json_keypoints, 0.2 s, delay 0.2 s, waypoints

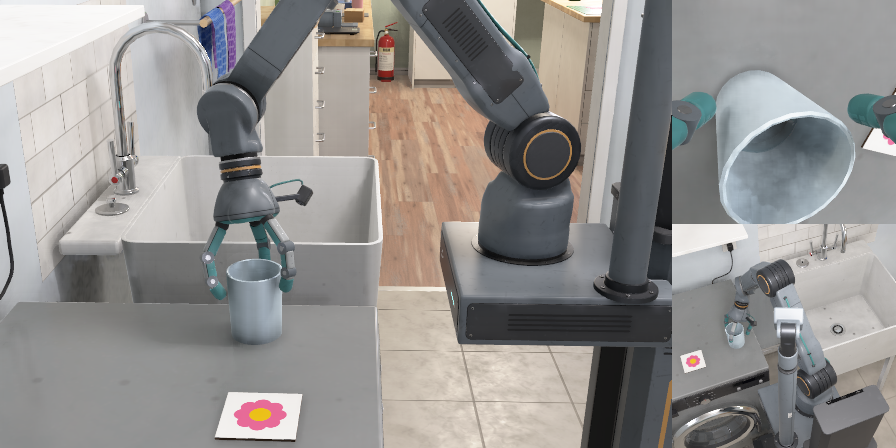R 474 193 80, -14 31 -94, 13 95 29, 93, tips 0 -56 147, 46 27 147, -46 27 147. Camera 329 1230 577, 3 -93 -36, -100 -3 0
{"arm": {"points": [491.3, 155.7, 192.7, 466.8, 139.5, 63.4, 481.1, 246.5, 96.6], "thumb": [0.0, -56.2, 146.9], "index": [46.4, 26.7, 146.7], "middle": [-46.3, 27.0, 146.7]}}

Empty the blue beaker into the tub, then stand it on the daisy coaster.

{"arm": {"points": [490.8, 156.1, 180.1, 468.0, 146.3, 52.7, 480.6, 240.3, 81.7], "thumb": [0.0, -49.4, 145.8], "index": [36.5, 21.2, 145.7], "middle": [-36.5, 21.5, 145.7]}}
